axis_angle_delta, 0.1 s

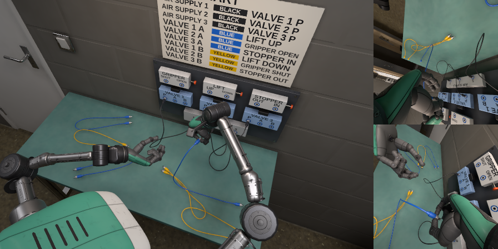R 567 -123 265, -11 -22 -97, 49 84 -25, 1, tips 18 34 106, 19 57 107, 6 45 63, -11 43 56, -22 42 51. L 505 27 261, 89 -45 3, 25 53 81, 28, tips 15 -25 125, 24 -68 125, 6 -69 125, -10 -41 66, -22 -39 60. Base. Camera 39 -258 1104, 56 20 -80, 33 -94 -1

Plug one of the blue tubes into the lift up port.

right position: 0.6 1.5 -3.0; rotation: 0.16 0.99 -0.07 7.4; gripper: 0.0; thumb: 0.1 0.8 -0.3; index: 0.1 -0.8 -0.5; middle: 0.0 0.0 0.0; ring: 0.0 0.0 0.0; little: 0.1 0.0 0.0
left position: 0.2 -5.8 -0.5; rotation: -0.62 0.44 -0.66 0.1; gripper: 2.9; thumb: 0.0 0.0 0.1; middle: 0.0 0.0 0.0; ring: 0.0 0.0 0.0; little: 0.0 0.0 0.0
base: 0.0 0.0 0.0
